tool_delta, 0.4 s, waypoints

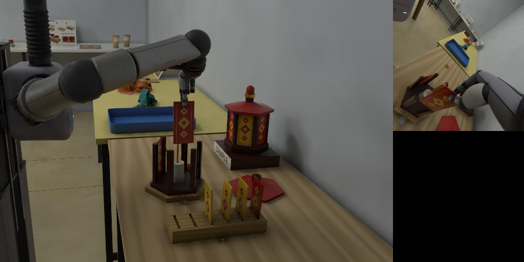R -25 267 1066, -1 100 6, -15 -6 99, 0, tips 12 30 105, 14 43 105, 5 37 57, -8 35 50. Base. Camera 564, 1 31 95, 100 -4 0

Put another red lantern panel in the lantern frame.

R502502512500500498501t501505498i500498499m500500499r500500500 B500500500
